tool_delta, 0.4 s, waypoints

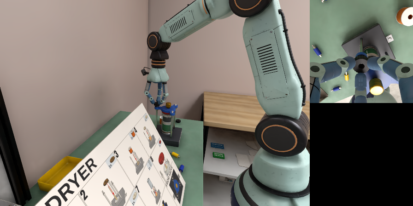R 17 266 752, 0 100 0, 96 0 27, 19, tips 0 -18 147, 15 10 146, -15 8 146. Base. Camera 448, 1 35 94, 100 -3 0

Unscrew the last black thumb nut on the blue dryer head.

R501499503500500388502t500500500i500500500m499502502 B500500500
